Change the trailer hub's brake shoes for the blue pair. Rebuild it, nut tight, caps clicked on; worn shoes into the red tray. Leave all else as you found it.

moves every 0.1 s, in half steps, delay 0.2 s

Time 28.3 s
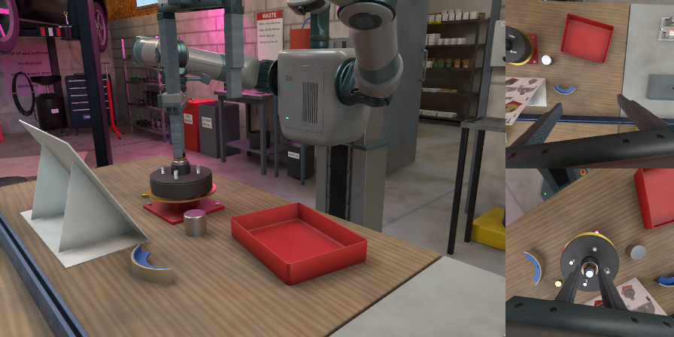C516 R451568525500600500492500400040e418498604 L481516416500600500577500436128e556476449

R500498503499646502500
R500498503497646500500
R500498503498646499500e510470500
R500498503498644499500
R500498503500644500500
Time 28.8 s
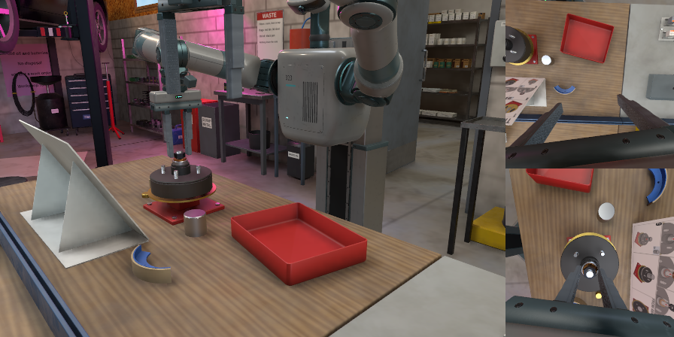C516 R451568525500600500408500462040e420492604 L481516416500600500577500436128e556476449

R500498503500644500500
R500498503499646502500
R502498501499646502500e515464497
R500498503499646502500
R500496503500644500500
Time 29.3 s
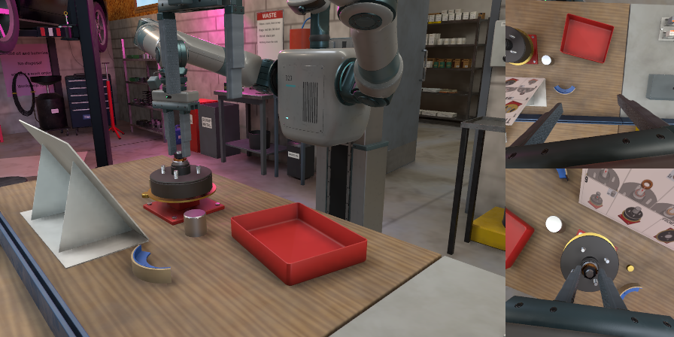C516 R451568525500600500423500564040e422485604 L481516416500600500577500436128e556476449

R500496503498644499500
R500498503498644499500e522462492
R500498503500646500500
R500498503500632500500
R500498503500588500500
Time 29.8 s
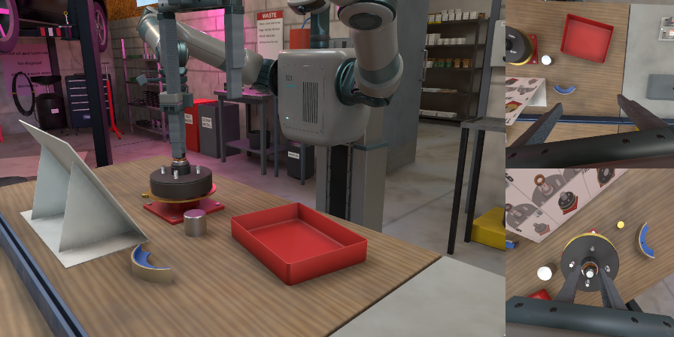C516 R451568525500600500521500598040e426477604 L481516416500600500577500436128e556476449

hold
hold
R500498503
hold
R503498503499500502460
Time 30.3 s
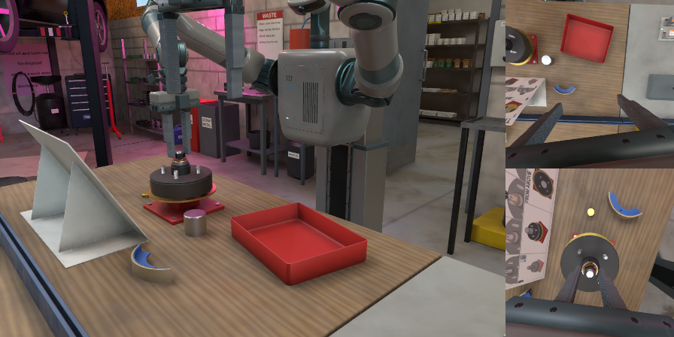C516 R451568525500600500573500568040e430471603 L481516416500600500577500436128e556476449

hold
hold
hold
R500498503500486500500
R500498503500442500500
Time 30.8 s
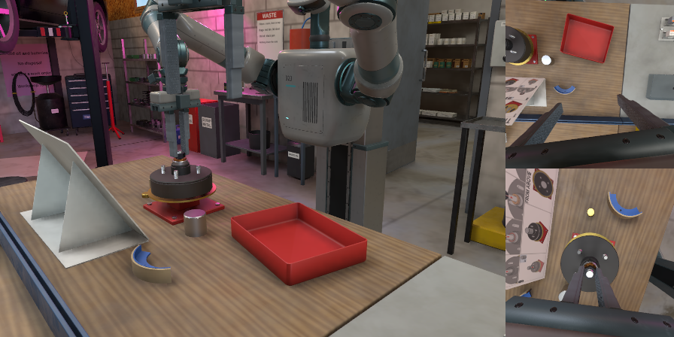C516 R451568525500600500573500568026e430471603 L481516416500600500577500436128e556476449

R503498503500396500500
R503498503500366500500
R503498503500358500500
R503498503500356500500e479544501
R502498504500356500500
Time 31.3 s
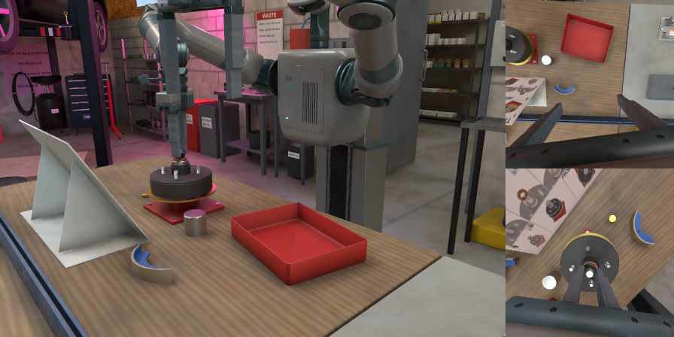C516 R451568525500600500522500598026e427475603 L481516416500600500577500436128e556476449

R502498504500356500500
R502498504500354500500
R503498503502354501500e485538496
R503498503502354501500
R503498503502356501500
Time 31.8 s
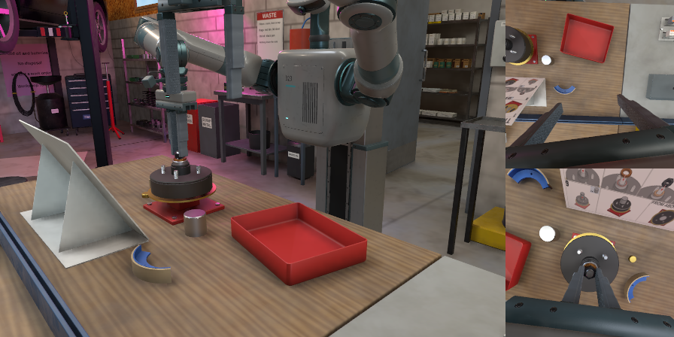C516 R451568525500600500424500565026e423484604 L481516416500600500577500436128e556476449

R503498503502356501500e490532497
R502498504502354501500
R502498504502354501500
R502498504502354501500
R502498504502356501500e493530496
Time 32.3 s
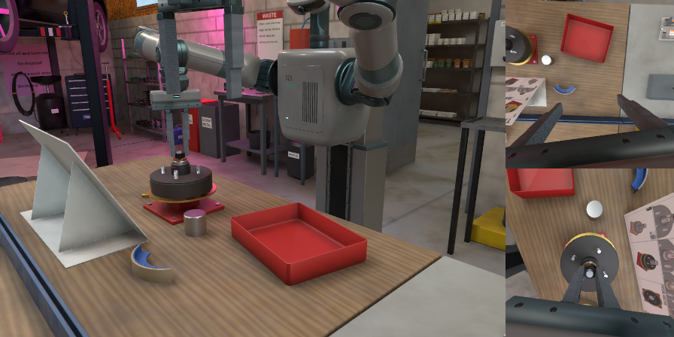C516 R451568525500600500407500462026e420491604 L481516416500600500577500436128e556476449

R502498504500356500500
R502498504502354501500
R502498504502354501500e495528493
R503498503502354501500
R503498503502356501500
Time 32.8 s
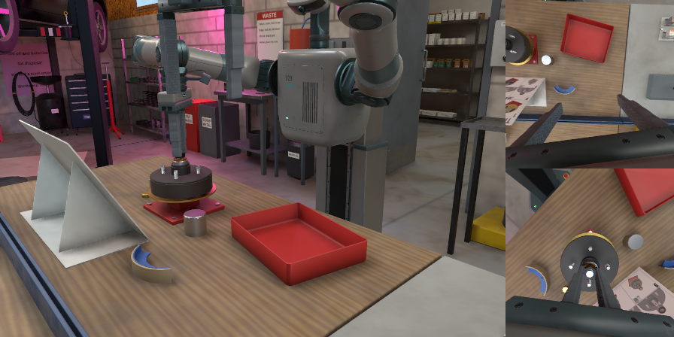C516 R451567525500600500491500400026e418498604 L481516416500600500577500436128e556476449

R503498503502356501500e498520493
R502498504500358500500
R502498504502370501500
R502498504502412501500
R503498503502456501500
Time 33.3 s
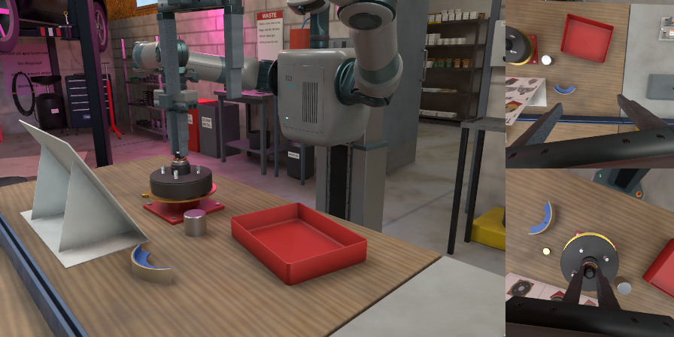C516 R451567525500600500583500445026e417503604 L481516416500600500577500436128e556476449

R503498503500486500500
hold
hold
hold
R503498503500502500514
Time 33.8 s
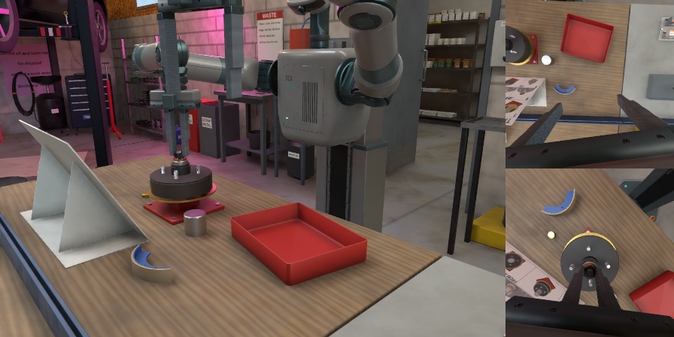C516 R451567525500600500596500471026e417505603 L481516416500600500577500436128e556476449

hold
hold
R500498503
R499498502500510500500
R499498502500550500500
R500498503500594500500e503484500
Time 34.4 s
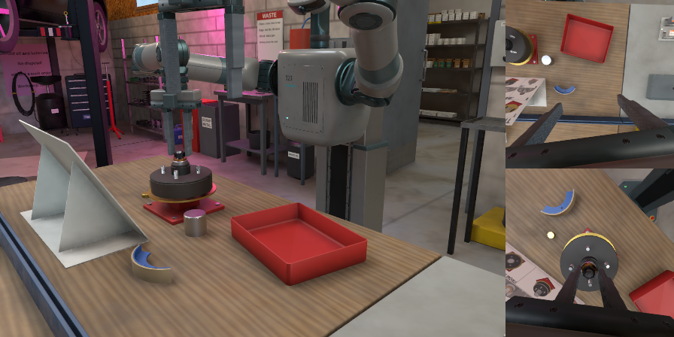C516 R451567525500600500596500471040e417505603 L481516416500600500577500436128e556476449

R500498503500628500500
R502498504500640500500
R502500504500644500500
R500498503500644500500e504478501
R500498503499644502500
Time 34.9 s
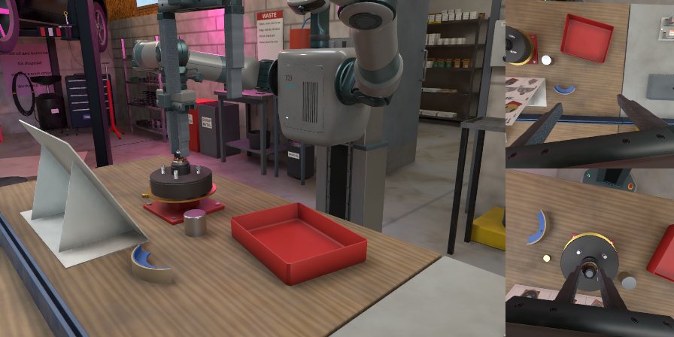C516 R451567525500600500557500418040e418501603 L481516416500600500577500436128e556476449

R500498503499646502500
R502498501497646500500e506476502
R500498503498646499500
R500498503498644499500
R500498503498644499500
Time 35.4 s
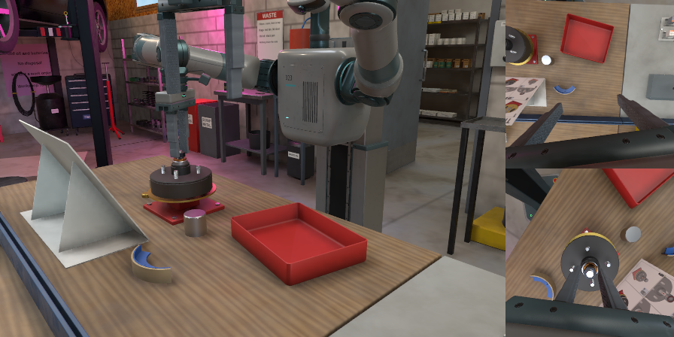C516 R451567525499600500454500411040e419496604 L481516416500600500577500436128e556476449

R502498501499644502500e510470498
R500498503499646502500
R503498503500646500500
R502498504498646499500e511470499
R500498503498644499500
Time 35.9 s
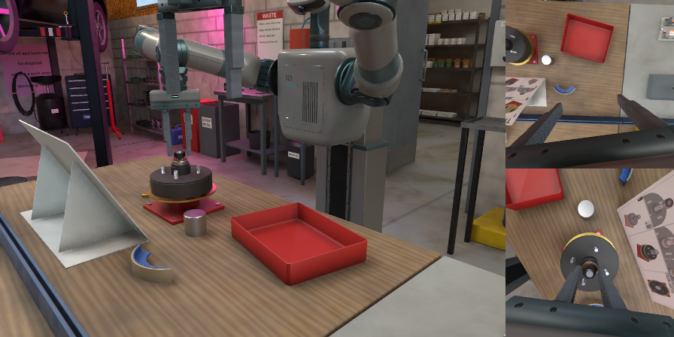C516 R451567525500600500400500500040e421490604 L481516416500600500577500436128e556476449

R500498503499644502500
R500498503500644500500
R502496501500646500500e519462493
R500498503500646500500
R500498503499646502500
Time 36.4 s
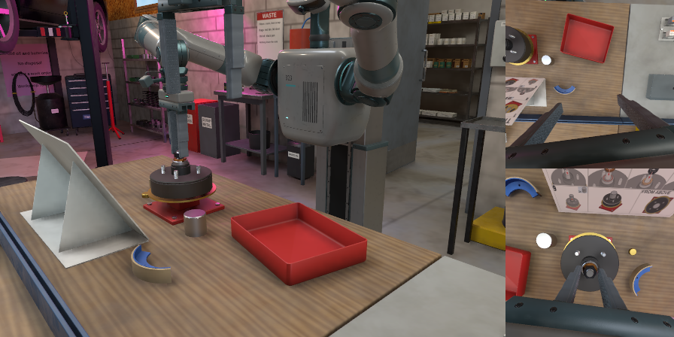C516 R451567525500600500453500588040e423482604 L481516416500600500577500436128e556476449

R500498503499644502500
R500498503500636500500
R500498503500596500500
R500498503500550500500
hold
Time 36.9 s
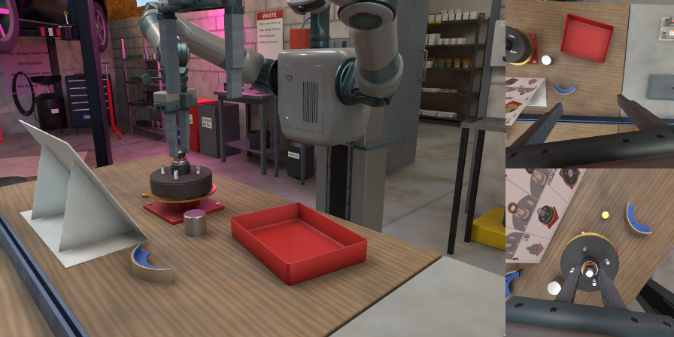C516 R451567525500600500556500583040e428473603 L481516416500600500577500436128e556476449

hold
hold
R500498503500500500460
hold
hold
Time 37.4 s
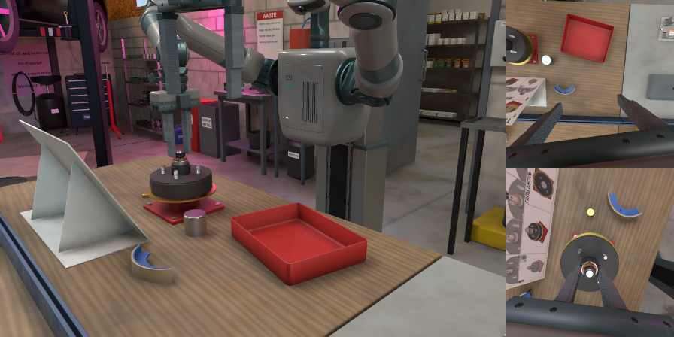C516 R451567525500600500573500568040e429472603 L481516416500600500577500436128e556476449

hold
R500498503500492500500
R500498503500452500500e492514501
R500498503500406500500
R500498503500372500500
R500498503500358500500
